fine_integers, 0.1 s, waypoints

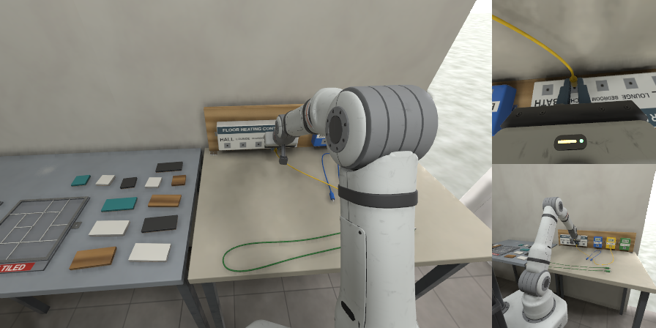R 706 225 64, 59 19 -78, -31 95 0, 13. Base. Head 14 40. Camera 6 171 559, 74 19 -64, 24 -97 0
70571,22536,6446,-3875,24469,1379,1269,0,0,0,2460,6987

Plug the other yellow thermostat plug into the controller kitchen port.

71290,22620,6516,-3947,24494,1438,0,79,0,0,2412,6991
